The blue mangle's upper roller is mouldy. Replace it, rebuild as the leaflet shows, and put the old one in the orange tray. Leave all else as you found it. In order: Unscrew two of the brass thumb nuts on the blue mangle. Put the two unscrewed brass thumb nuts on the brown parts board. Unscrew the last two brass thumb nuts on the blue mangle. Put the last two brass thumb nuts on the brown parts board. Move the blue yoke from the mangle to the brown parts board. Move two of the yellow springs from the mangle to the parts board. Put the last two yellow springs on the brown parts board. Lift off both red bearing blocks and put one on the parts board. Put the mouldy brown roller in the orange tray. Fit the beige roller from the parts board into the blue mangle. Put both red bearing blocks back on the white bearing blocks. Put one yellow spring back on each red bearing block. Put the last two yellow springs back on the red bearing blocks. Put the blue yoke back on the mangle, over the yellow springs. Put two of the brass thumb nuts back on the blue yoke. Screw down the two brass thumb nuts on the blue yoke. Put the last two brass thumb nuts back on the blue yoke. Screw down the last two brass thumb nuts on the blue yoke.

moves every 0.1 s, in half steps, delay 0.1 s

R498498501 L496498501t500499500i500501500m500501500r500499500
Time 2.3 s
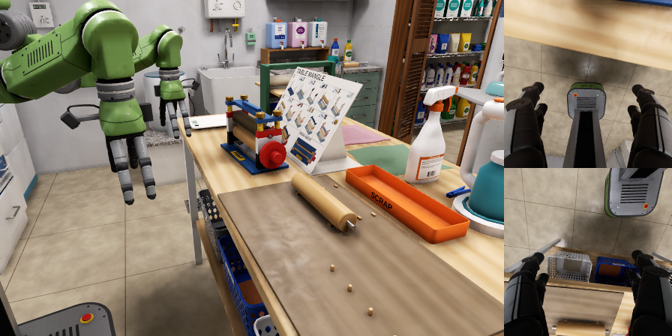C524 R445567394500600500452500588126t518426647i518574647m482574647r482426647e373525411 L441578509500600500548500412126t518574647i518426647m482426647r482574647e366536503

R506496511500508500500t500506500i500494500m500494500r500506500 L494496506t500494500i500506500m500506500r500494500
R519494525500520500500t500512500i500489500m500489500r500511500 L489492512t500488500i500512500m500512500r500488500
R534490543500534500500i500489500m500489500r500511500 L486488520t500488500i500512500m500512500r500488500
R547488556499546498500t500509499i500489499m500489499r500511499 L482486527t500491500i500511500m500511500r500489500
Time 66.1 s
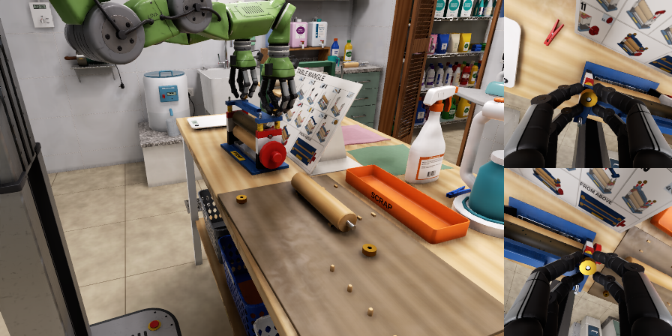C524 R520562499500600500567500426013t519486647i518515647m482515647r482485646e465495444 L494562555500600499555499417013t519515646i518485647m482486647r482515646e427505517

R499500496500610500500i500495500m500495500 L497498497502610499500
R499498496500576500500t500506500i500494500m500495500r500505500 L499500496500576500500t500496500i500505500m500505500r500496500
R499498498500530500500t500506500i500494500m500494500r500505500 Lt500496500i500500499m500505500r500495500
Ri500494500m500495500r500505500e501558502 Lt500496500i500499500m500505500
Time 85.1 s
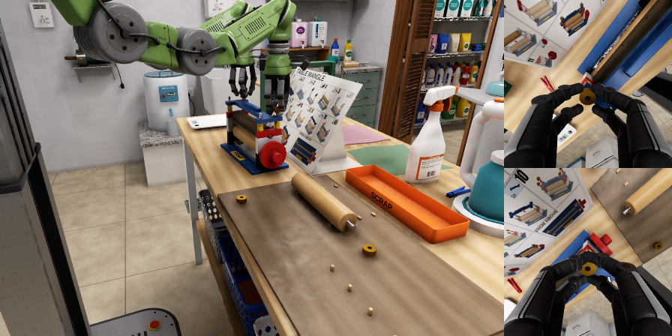C524 R520560499500600500468500405000t519497645i518503645m482502645r482496645e467516445 L494561555500600500452500412013t519515646i518485647m482485647r482515646e430523519

hold
hold
hold
L497498499500456500500t500496500i500505500m500505500r500496500
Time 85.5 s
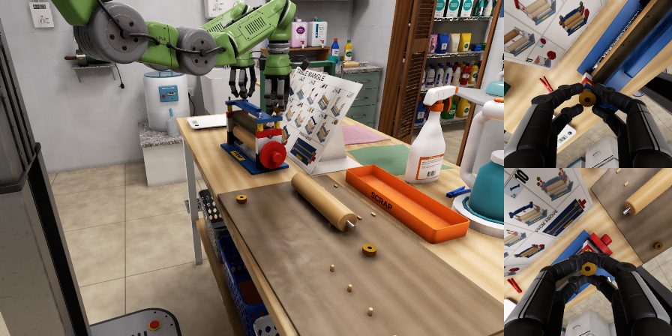C524 R520560499500600500468500405000t519497645i518503645m482502645r482496645e467516445 L494562555500600500452500412013t519515646i518485647m482485647r482515646e430523518

L497500499500424500500t500500501i500500499m500501500r500500501
L499498496500482500500t500501500i500499500m500499500
L499498496500560500500t500502500i500498500m500498500r500502500
L499498496500596500500
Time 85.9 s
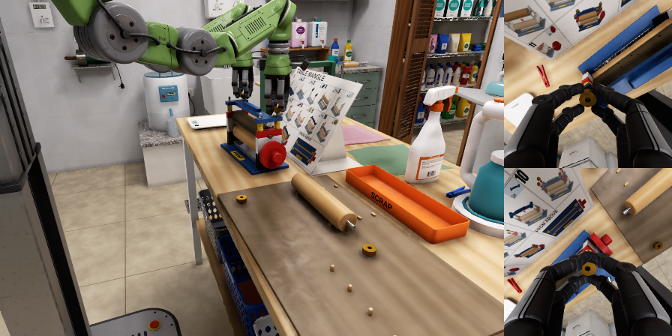C524 R520561499500600500468500405000t519497645i518503645m482502645r482496645e467516445 L494562555500600500468500405012t519514647i518486646m482486647r482514647e430525519

L497498497502604499500
L497498497502604499500
L499496498500604500500
L499498498500604500500
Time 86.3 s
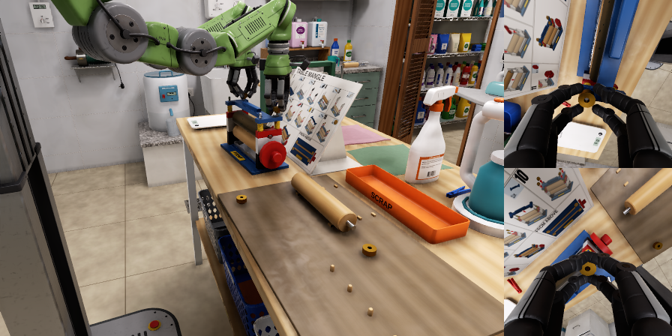C524 R520560499500600500468500405000t519497645i518503645m482502645r482496645e467516445 L494562555500600500411500454013t519515647i518486647m482486647r482515647e429522518

L497498499500604500500
Re503500501 L497498497500604500500e497476499
L497498497500606500500
L499498496499604498500
